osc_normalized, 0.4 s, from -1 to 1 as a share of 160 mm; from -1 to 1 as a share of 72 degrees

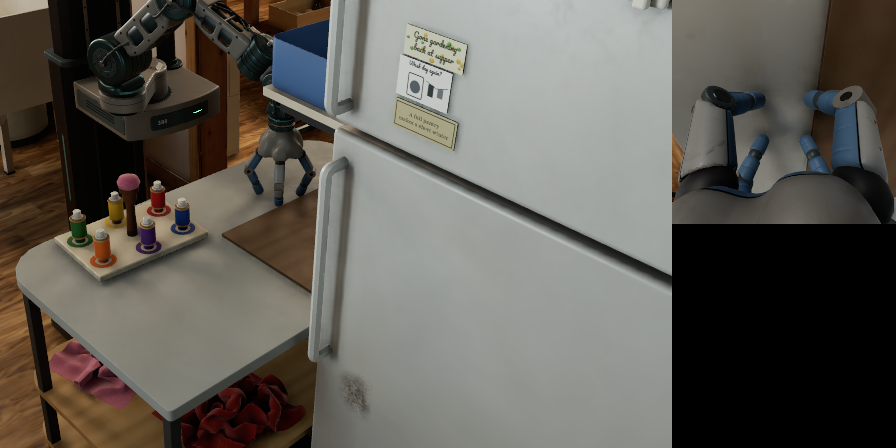R 590 17 20, 0 0 -100, 73 -69 0, 74, tips 0 -46 157, 47 0 158, 0 47 158, -45 0 157. Camera 1808 -1103 988, -57 62 -54, 70 71 7

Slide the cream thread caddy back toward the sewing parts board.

[-0.147, -0.167, 0.276, -0.010, 0.002, 0.002, -1.00, 0.000, -0.254, 0.004, 0.244, 0.000, -0.001, 0.000, 0.250, 0.001, -0.263, 0.000, 0.003]
